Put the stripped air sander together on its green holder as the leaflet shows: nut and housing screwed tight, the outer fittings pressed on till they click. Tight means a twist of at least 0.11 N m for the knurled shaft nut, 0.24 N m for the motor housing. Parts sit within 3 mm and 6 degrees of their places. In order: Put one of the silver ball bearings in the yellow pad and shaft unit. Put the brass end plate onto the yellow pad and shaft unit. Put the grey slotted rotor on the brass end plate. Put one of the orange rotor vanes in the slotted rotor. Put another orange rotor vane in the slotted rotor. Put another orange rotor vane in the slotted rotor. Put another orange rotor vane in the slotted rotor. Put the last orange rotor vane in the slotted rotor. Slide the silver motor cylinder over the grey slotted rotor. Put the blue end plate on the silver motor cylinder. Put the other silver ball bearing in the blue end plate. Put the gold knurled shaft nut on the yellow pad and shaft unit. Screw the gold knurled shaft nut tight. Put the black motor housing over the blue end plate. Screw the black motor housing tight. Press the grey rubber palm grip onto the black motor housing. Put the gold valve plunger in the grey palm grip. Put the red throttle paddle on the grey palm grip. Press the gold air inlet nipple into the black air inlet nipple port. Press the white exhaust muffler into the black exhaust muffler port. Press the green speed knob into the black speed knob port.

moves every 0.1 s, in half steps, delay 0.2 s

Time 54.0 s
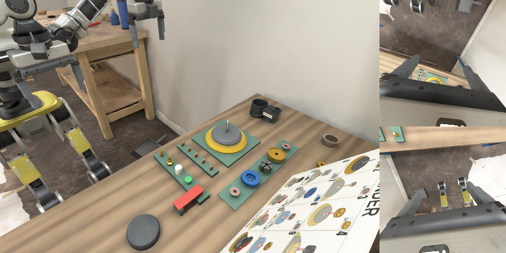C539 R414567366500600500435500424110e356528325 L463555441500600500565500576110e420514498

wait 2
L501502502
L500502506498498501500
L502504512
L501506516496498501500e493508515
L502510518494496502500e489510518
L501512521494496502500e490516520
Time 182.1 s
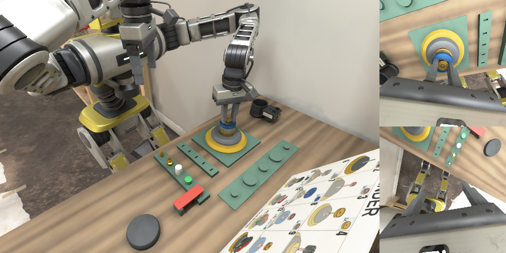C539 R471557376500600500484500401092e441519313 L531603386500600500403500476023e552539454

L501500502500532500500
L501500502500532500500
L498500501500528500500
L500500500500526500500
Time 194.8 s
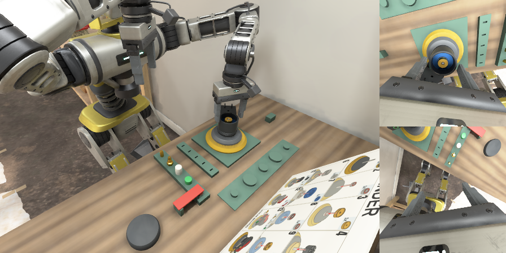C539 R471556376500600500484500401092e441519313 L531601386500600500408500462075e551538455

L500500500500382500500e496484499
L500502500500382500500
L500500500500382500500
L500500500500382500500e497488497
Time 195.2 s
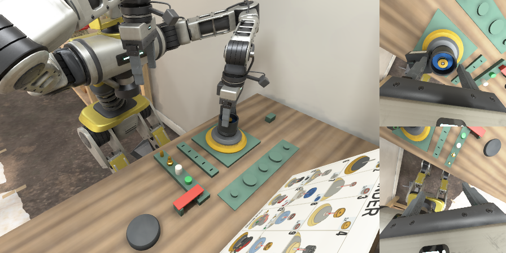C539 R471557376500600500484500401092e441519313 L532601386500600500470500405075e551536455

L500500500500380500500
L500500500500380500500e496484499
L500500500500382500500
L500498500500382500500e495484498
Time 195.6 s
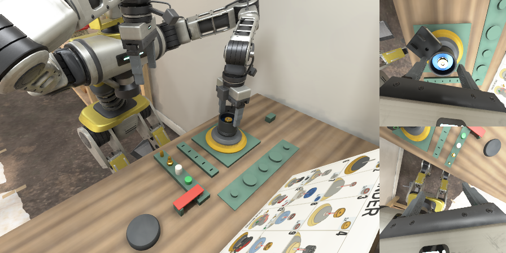C539 R471556376500600500484500401092e441519313 L531601386500600500563500422075e550532455

L500500500500382500500
L500500500500382500500e495484498
L500500500500382500500
L500500500500382500500e493482498
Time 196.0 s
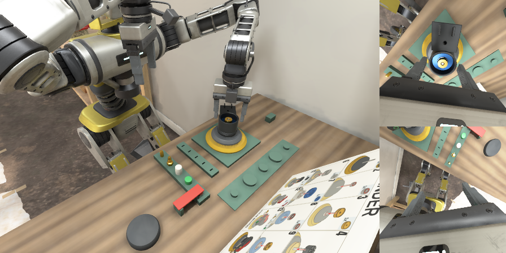C539 R471556376500600500484500401092e441519313 L532601386500600500599500487075e549530454

L500500500498382501500
L500500500498382501500
L500500500500382500500e492480496
L500500500500382500500
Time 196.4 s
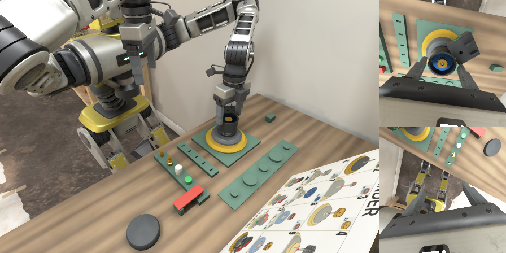C539 R471557376500600500484500401092e441519313 L532601386500600500566500575075e548526454

L500498500500382500500
L500500500500382500500e490478495
L500500500500382500500
L498500501500384500500
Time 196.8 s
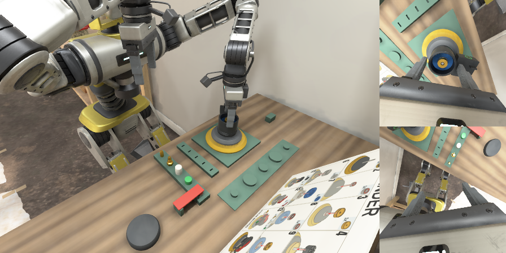C539 R471557376500600500484500401092e441519313 L532601386500600500486500599075e546522453

L500500500498406501500e490480497
L500500500500436500500
L500500500500468500500
L500500500500488500487
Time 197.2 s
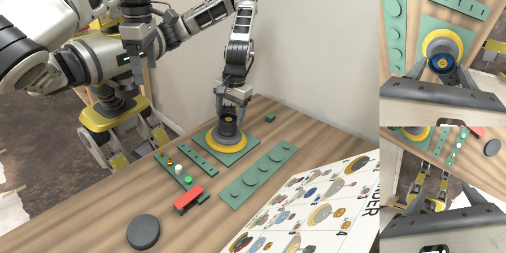C539 R471556376500600500484500401092e441519313 L532601386500600500422500563075e544518452

hold
L500500500500504500500
L500500500500540500500
L500500500500586500494
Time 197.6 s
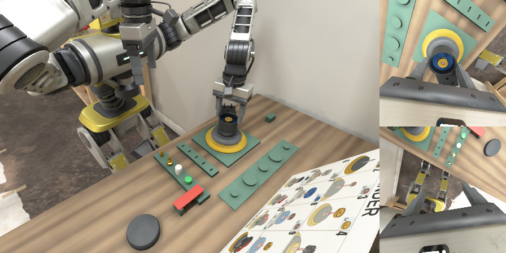C539 R471557376500600500484500401092e441519313 L532601386500600500416500555066e544518451

L498500501500612500500e511520507
L498500501500618500500
L498500501500618500500e508518506
L498500501500618500500
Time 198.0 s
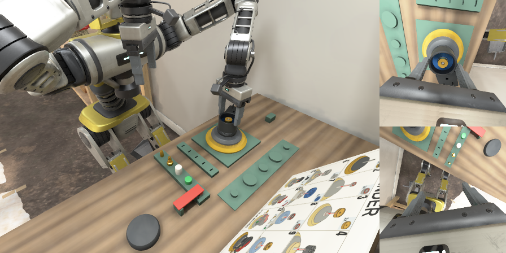C539 R471557376500600500484500401092e441519313 L532601386500600500464500593066e546522453

L498500501500618500500
L499500503500618500500e508518506
L499500503500620500500
L499500503500620500500e506514504
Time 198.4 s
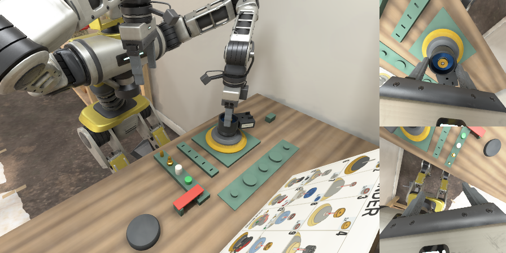C539 R471556376500600500484500401092e441519313 L532601386500600500548500587066e548526454

L499500503501618502500
L499500503503618501500
L499500503502618499500e505514502
L501500502500618500500
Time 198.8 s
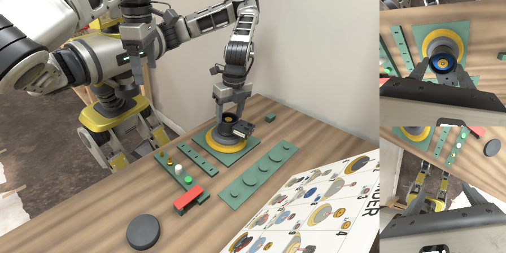C539 R471557376500600500484500401092e441519313 L531601386500600500598500519066e549530454

L501500502500618500500e503510503
L501500504502618499500
L501500502502618499500
L501500502500618500500e503510501
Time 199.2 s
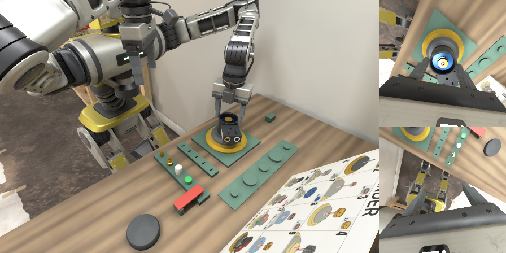C539 R471557376500600500484500401092e441519313 L531601386500600500577500437066e550533455

L501500502500618500500
L503500501500618500500
L503500501500618500500e503510501
L503500501499618498500
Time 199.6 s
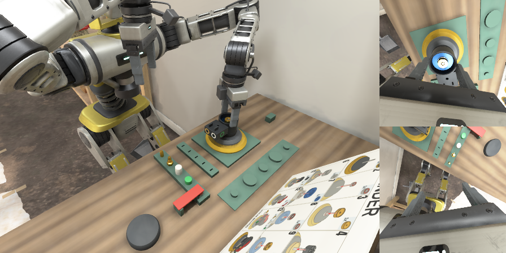C539 R471557376500600500484500401092e441519313 L531601386500600500501500400066e551536455

L503500501499618498500
L502500499500618500500e503510501
L502500499500618500500
L502500499500618500500e501504504
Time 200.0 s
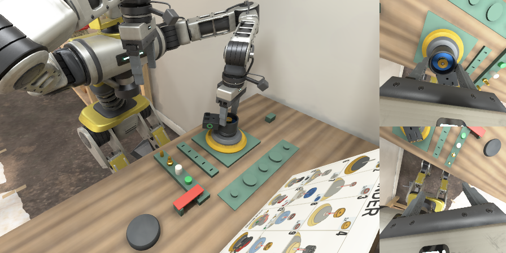C539 R471557376500600500484500401092e441519313 L531601386500600500424500435066e551538455

L500500500500594500500
L500500500500562500500
L500500500500532500500
L500500500500512500500
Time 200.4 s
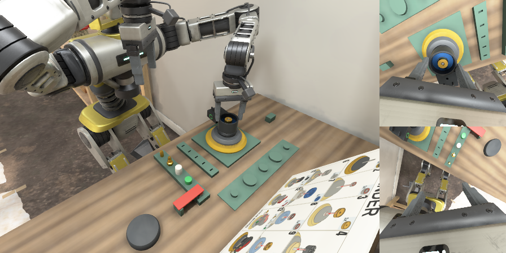C539 R471557376500600500484500401092e441519313 L531601386500600500400500503066e552539455

hold
hold
L500500500500500500510
L500500500500500500509
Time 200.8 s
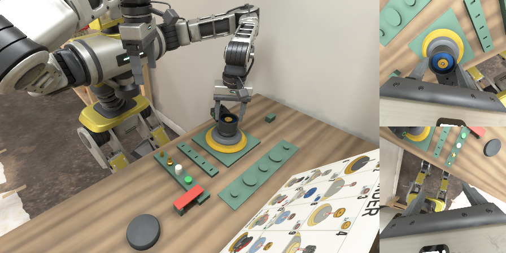C539 R471556376500600500484500401092e441519313 L531601386500600500401500513066e552539455

hold
hold
L500500500500484500500
L500500500500440500500
L500500500500402500500e498490501
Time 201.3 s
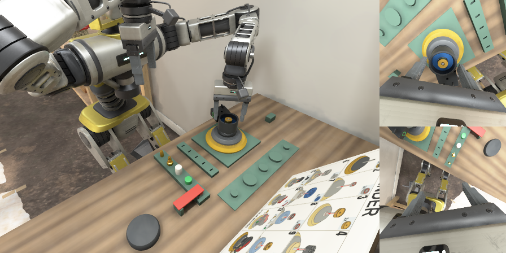C539 R471557376500600500484500401092e441519313 L531601386500600500401500512075e552539455

L500500500500388500500
L500500500499388498500
L500500500500386500500e497488499
L500500500500386500500
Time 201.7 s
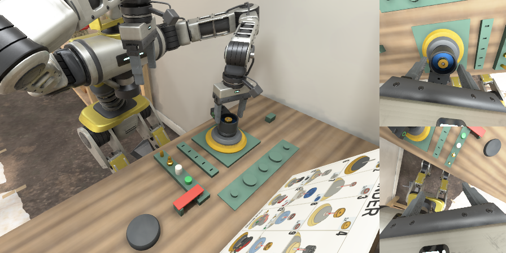C539 R471557376500600500484500401092e441519313 L531601386500600500416500446075e551538455

L500498500500386500500
L500500500500386500500e497490497
L500500500500386500500
L500500500500386500500e495484498
